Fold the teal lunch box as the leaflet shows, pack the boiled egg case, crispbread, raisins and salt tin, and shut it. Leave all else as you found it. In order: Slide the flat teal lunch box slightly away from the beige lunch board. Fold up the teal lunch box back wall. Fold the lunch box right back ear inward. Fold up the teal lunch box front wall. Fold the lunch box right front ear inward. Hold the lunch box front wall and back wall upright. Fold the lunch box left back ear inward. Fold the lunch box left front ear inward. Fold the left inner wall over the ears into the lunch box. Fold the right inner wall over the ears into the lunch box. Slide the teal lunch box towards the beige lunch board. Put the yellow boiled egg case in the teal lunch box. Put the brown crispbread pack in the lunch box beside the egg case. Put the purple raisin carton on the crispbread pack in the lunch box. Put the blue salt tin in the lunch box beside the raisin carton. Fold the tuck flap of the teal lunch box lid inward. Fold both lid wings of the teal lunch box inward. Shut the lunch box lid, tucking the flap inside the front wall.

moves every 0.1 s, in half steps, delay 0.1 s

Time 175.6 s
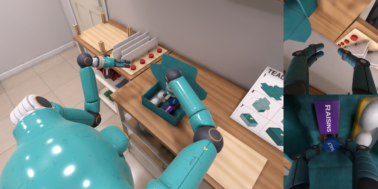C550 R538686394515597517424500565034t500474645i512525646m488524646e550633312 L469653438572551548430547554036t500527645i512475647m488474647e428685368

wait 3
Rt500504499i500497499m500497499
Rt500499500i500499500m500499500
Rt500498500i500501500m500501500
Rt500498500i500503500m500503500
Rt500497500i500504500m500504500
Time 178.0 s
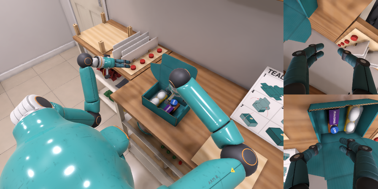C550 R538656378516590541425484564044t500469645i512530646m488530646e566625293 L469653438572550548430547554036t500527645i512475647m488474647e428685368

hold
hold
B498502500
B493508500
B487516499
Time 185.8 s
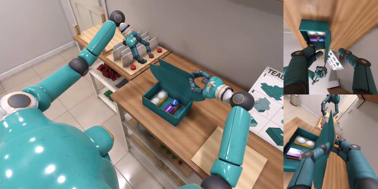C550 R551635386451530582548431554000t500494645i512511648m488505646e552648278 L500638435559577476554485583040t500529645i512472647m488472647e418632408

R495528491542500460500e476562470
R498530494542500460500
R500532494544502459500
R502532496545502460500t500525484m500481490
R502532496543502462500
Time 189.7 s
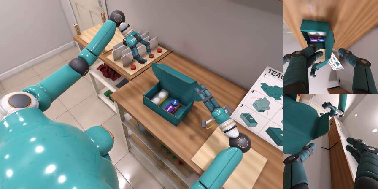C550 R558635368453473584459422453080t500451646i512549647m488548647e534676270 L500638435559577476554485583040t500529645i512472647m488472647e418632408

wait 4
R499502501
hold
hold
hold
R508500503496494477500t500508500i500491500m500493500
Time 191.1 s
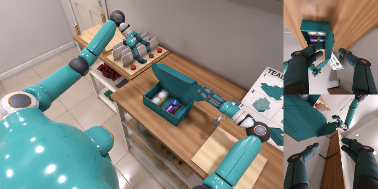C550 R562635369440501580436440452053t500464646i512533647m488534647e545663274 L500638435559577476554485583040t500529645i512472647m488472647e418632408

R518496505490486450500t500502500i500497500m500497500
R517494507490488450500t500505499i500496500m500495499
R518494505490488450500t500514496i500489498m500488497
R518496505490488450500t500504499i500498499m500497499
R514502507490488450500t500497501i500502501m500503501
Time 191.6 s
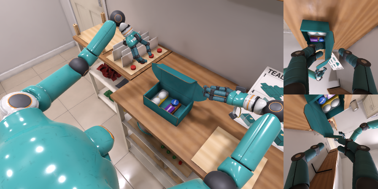C550 R567635370439537570421470447029t500477643i512524645m488523645e554643280 L500638435559577476554485583040t500529645i512472647m488472647e418632408

R511508509490488450500
R509514510490488450500i500503501
R511516512490488450500m500501500
R509516510490488450500
R508514509493490453500
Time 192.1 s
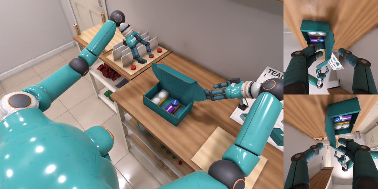C550 R571639372457569558422503438039t500471645i512528647m488528647e556631284 L500638435559577476554485583040t500529645i512472647m488472647e418632408

R505508506496494471500
hold
hold
R500500500500500500500
R499504501t500504500i500496500m500496500 L501502499t500496500i500505500m500504500
R491520508501504499500i500495500m500495500 L516518494503502497500t500495500i500506500m500505500
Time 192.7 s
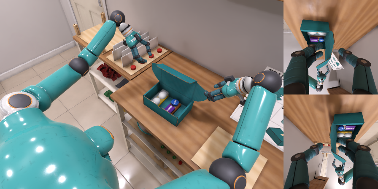C550 R572640373468577555426515434039t500471645i512528647m488528646e556629285 L500638435559577476554485583040t500529645i512472647m488472647e418632408

R482536516504508496500t500505500i500495500e500534482 L532534491504504496500m500505500
R479542519506508495500t500504500i500495500m500495500 L538542488504506496500t500495500i500506500m500505500
R481540517506506498500t500504500i500495500m500495500 L538538488506504495500t500495500i500506500m500505500
R485534519504504499500t500504500i500495500m500495500 L530532489t500495500i500506500m500505500
R489526518t500504500i500495500m500495500 L522526491t500495500i500506500m500505500
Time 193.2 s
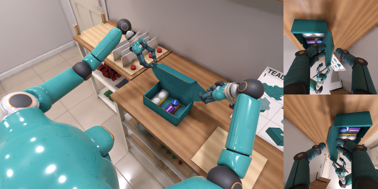C550 R568650378473576559423520440025t500478645i512520647m488520646e555637282 L509647433560576477556480580024t500521645i512481647m488480647e421637406

R494512511t500504500i500495500m500495500 L512516495t500495500i500506500m500505500
Rt500504500i500495500m500495500 Lt500495500i500506500m500505500
Rt500504500i500495500m500495500 Lt500495500i500506500m500505500
Rt500504500i500495500m500495500 Lt500495500i500506500m500505500
Rt500504500i500495500m500495500 Lt500495500i500506500m500505500
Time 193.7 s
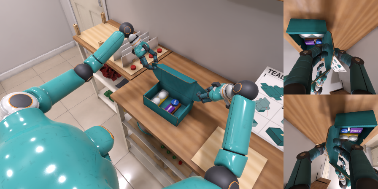C550 R567652380474576560423521440012t500484645i512513647m488513647e554639282 L511650432561576477556479580009t500514645i512490647m488487647e423638404

Rt500499500i500495500m500495500 Lt500495500i500506499m500505500
Ri500495500m500495500 Lt500495500i500501499m500505500
R500502500t500498500i500494500m500495500 Lt500501500i500501499m500505500
Rt500503499i500498499m500498499 Lt500494497i500507497m500504498
Rt500513495i500492496m500493496 Lt500484491i500516493m500511494
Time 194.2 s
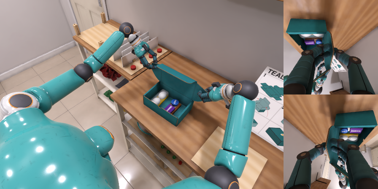C550 R567652380474576560423521440005t500484645i512506647m488506647e554639282 L511650432561576477556479580002t500511646i512492647m488493647e423638404

Rt500505500i500499500m500498500 Lt500474485i500522489m500518490
Rt500507497i500493497m500494498 Lt500472483i500523488m500520489
Rt500516492i500484493m500486494 Lm500519490
Rt500525485i500477487m500479488 Lt500474484
Ri500479488
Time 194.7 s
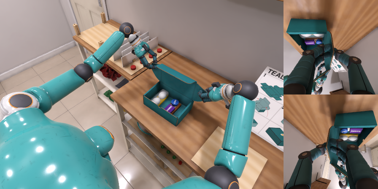C550 R567653380474576560423521440000t500488644i512503646m488503646e554639283 L511650432560576477556480580000t500508645i512494646m488494646e423638404

Rt500525485i500479488m500480489
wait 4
R501498499
hold
hold
hold
R499498499493518507500 L497500497496482504500
R492498497488534513500 L495500491490464509500
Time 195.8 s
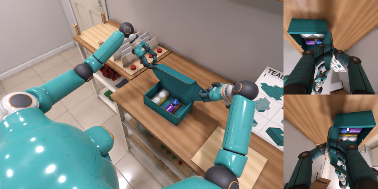C550 R567652380474576560422519441000t500489644i512503646m488503645e554639283 L511650432561576478555480581000t500508645i512494646m488494646e423638404

R486498493489542512500 L494500487488456508500
R482500492494544511500 L494498481490454506500
R476500491497544508500 L494500478491454505500
R474500491499544508500 L494500476491454502500
R472500493501544510500 L495500473493454498500
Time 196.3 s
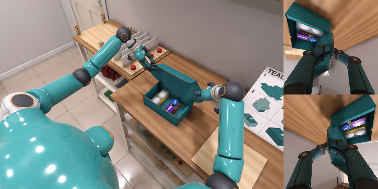C550 R563652378491578562403508476000t500488644i512502645m488503645e555642278 L510650428562579496517492598000t500509645i512495646m488494646e419645404

R471502494502544509500 L496502469493454495500
R468504497504544510500 L499502469492454494500
R469504498508542512500 L502504469491456492500
R467506499512542513500 L505504466489456488500e509538474
R467508499515540514500 L505506466490458485500e510542469
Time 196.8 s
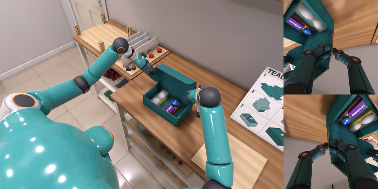C550 R556653376511575565402499518000t500489644i512502646m488503646e553648275 L509650421563575517474500597000t500508644i512495646m488494646e416654400

R469510501518540511500 L506506468493458483500e508542466
R469512504521540508500t500523487m500479488 L508510466494460478500e508544464
R469516504524536506500 L508512466496464474500
R470520500530530503500 L505516469500468470500
R475524496530518498500 L502520472508478469500
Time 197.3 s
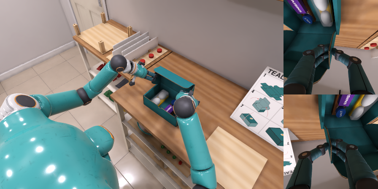C550 R548655376531562572415484550000t500489643i512503646m488503646e547660275 L510652413568564537442515580000t500508644i512495647m488494646e418666391

R478528490529508490500 L497524476513488470500i500523487m500520488
R481530487529500485500i500479488m500478487 L493526480517498471500
R484532488527496482500 L491528481520502474500
R487534488524496479500 L491532484524504476500
R489536488524496479500 L491534484527506476500
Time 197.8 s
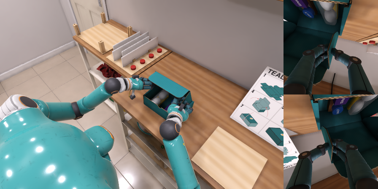C550 R543660373540536584415481549000t500490643i512503646m488504646e538674263 L507658407578537550441520578000t500507644i512494647m488493646e405682379

R489538488524496479500 L491534487527506479500
R491536490524498476500 L492534488527504479500t500476486
R494538490523498474500t500522489i500478487m500477486 L494536490527504479500e452534433
R495538491520496477500 L495536491527504482500e463530434
R496526496512498487500 L498524494519502488500e480516459
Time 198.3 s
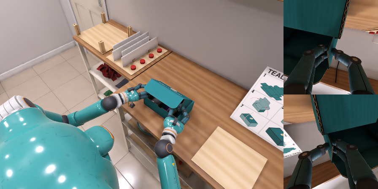C550 R540668370543507590410489543000t500490643i512503646m488504646e524686248 L504666404584508553446511584000t500507644i512494647m488493646e389692365

R497512500503500495500 L502512496507502496500e492506485
R500504503
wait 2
Lt500482491i500519490m500516492
Lt500494497i500507497m500506497
Lt500501500i500499500m500499500
Rt500521489m500476485 Lt500502500i500498500m500498500
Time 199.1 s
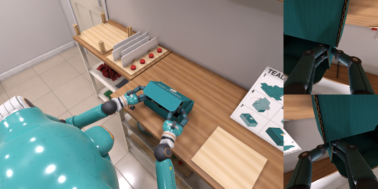C550 R540670370542502591410492542000t500490643i512503646m488504646e518689245 L504668404585502553447509585000t500508644i512494647m488493646e386694359

Lt500503500i500497500m500497500
Lt500503500i500496500m500496500
Lt500514501i500486499m500488500
Lt500520501i500484499m500485500
Lt500520500
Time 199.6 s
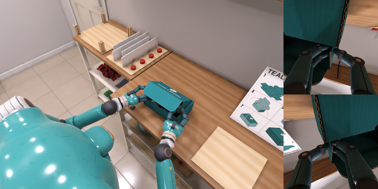C550 R540670370542502591410492542000t500490643i512503646m488504646e518689245 L504668403585502552448508585017t500519645i512485647m488485646e386694359

Lt500508500
L497500500t500498500
L483500493
L468500488t500496500
L460500488
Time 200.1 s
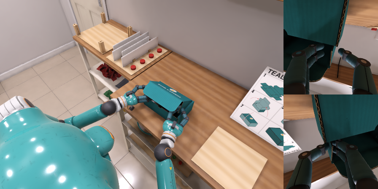C550 R540670370542502591410492542000t500490643i512503646m488504646e518689245 L502668402585502552448508585036t500528645i512475646m488475646e385694359

L458500495
L455500510
L455500524
L464484532496506504500
Rt500521490m500475484 L477464534488514508500
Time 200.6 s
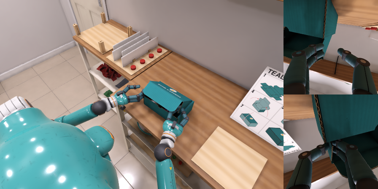C550 R540670370542502591410492542000t500490643i512503646m488504646e518689245 L490668404586503552448508585035t500527645i512475646m488475646e373693359

L495442534481524514500
L509428532476530518500
L523430520476532521500
L534440508475534523500e510338620
L540452500472534522500
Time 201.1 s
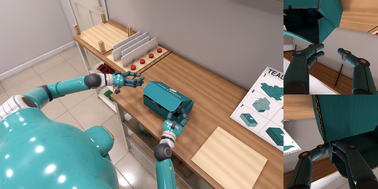C550 R540670370542502591410492542000t500489644i512503646m488504646e518689245 L492651410593525526469519593035t500527645i512475646m488475646e366664394

L547468490470536524500
L555480481470536524500e564424542
L564488470467538523500e589468525
L572498458464544526500e614490514
L575500452464546526500
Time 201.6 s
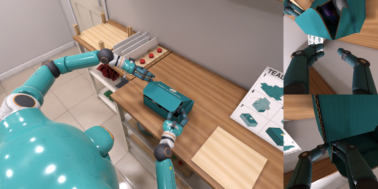C550 R540670370542502591410492543000t500489644i512503646m488504646e518689245 L507645405587547485494541591035t500527645i512475646m488475646e381637411

L574502451466544525500
L565508453475532520500
L558514457487516512500
R500502500 L548520460494506505500
L539520466
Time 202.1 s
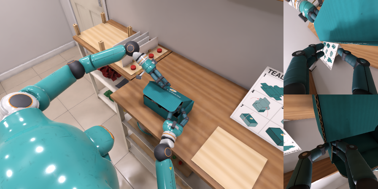C550 R540670370542502591410492542000t500489644i512503646m488504646e518689245 L525647392569553450510561579035t500527645i512475646m488475646e412636408

Rt500520490i500478486m500474483 L521516476
L504514489
L493514495
L492510494
L496506496
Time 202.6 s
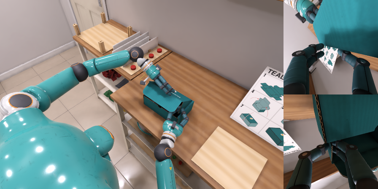C550 R540671370542503591410492542000t500489644i512502646m488504646e518689245 L528651387569553450510561578035t500527645i512475646m488475646e417639406

L497506497t500499501
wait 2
Rt500515493i500483490m500480488
Rt500505498i500494497m500493496
Rt500499500i500501500m500501500
Rt500498500i500502500m500502500 Lt500501500
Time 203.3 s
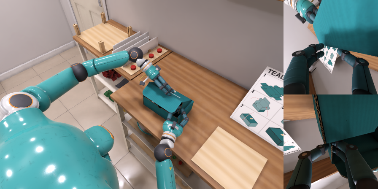C550 R540671370542502591410492542000t500488644i512503646m488504646e518689245 L528651387569553451510561579034t500525646i512475646m488475646e416639407

Rt500497500i500503500m500503500
Rt500496500i500504500m500504500
Rt500486501i500517500m500516500 Lt500501500
Rt500481501i500519500m500518500
Rt500485501
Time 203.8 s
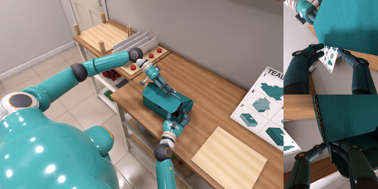C550 R540670370542502591410492542018t500478645i512513646m488514646e518689245 L528652387569553450510561579034t500526645i512475646m488475646e416639407

Rt500496500
R500500497t500505500 Lt500502500
R495500483
R489500467
R490500461 Lt500502501
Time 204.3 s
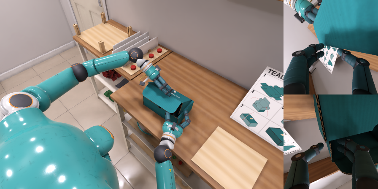C550 R539671367542503591410492542034t500473645i512525646m488525646e518689243 L528652387569553450510561579034t500526645i512475646m488475646e416639406

R497500460
R512500460
R527498461
R532486469496498504500
R531468481490496506500
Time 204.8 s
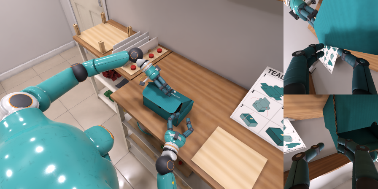C550 R542670356542503591410492542034t500474645i512525646m488525646e518687232 L527652387569553450510561578034t500526645i512475646m488475646e416639406

R529442496482494510500
R521426506476492516500
R502420509475492517500
R480424510475492517500
R455446518479486516500
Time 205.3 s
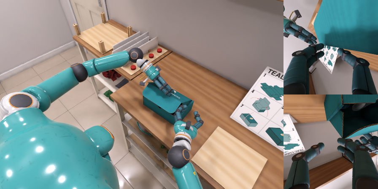C550 R546653356535525590409488539034t500474645i512525646m488525646e544665234 L528652387569553450510561579034t500526646i512475646m488475646e416639406

R437470526485478513500e534462553
R431482531487474512500e522474552 Le498494504
R430486533489472512500e518478554
R436500530492478509500e506492546
R443518523495484507500e496512538
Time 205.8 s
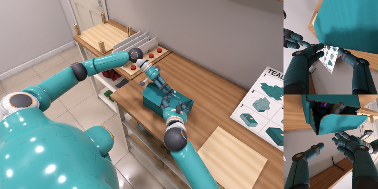C550 R529646364512540591404481521034t500474645i512525646m488525646e554653249 L527652387569553450510561578035t500527646i512475646m488475646e416639407

R448522522497486505500e491518532
R449528521497488505500
R448522522498488504500 Lt500501500
R452524521497488503500
R471514512
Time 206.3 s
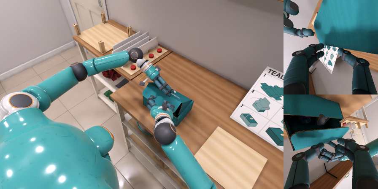C550 R514653370499543590403477510034t500474645i512525646m488525646e551657259 L528652387569553450510561578035t500527646i512475646m488475646e416639407

R491504502499498501500
hold
hold
R505510506500498500500 L503500500500498500500t500499500
R511520509
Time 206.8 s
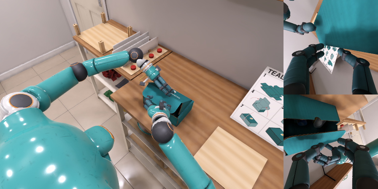C550 R511654371497544590403477508034t500474645i512525646m488525646e551658261 L528652387569553450510561578035t500527646i512475646m488475646e416639407

R509522508500498500500 L503498500500498500500
R507518507
R507518507
R509520510t500499501
R512522513 L500502500
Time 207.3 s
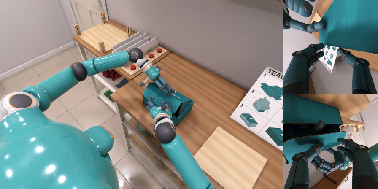C550 R514659373496544590403477507033t500475645i512525646m488525646e550660259 L528652387569553451509561579034t500526646i512475646m488475646e416638407

R515524516t500498501 L499504499
R516526518 L497506497
R514524519 L496506496
R509520513t500496501 L496508496
R505516506 L495510494
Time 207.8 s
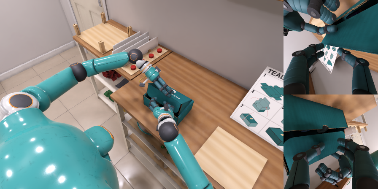C550 R517665377496544590403477507031t500476645i512525646m488525646e549661259 L527653386570553451509561579034t500526646i512475646m488475646e415639407

R504516502t500495501 L495512494
R503514500 L495514494
R500516500t500494501 L493516493
R499514499 L492518491
R501508499t500493501
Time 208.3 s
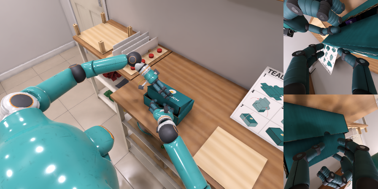C550 R517670377495544590403477507032t500476645i512525646m488525646e548663258 L526656384570553451509561579034t500526646i512475646m488475646e413641407

hold
R503498500t500494502 Lt500501500
Rt500494502 L499504499
Rt500494502 L499506499
R501498499 L500512500
R499498496 L500520503
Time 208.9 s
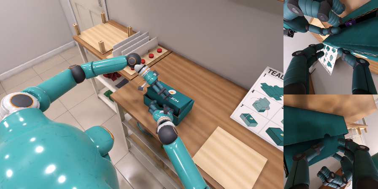C550 R516671376495544590403476506034t500474646i512525646m488525646e547664258 L526657384570553451509561579034t500526645i512475646m488475646e412642407

R498494486 L497524500
R497488476 L496526496
R505488469t500497500 L495524494t500504501
R512492465t500500499 L496524496t500505501
R522496462t500504499 L496522496
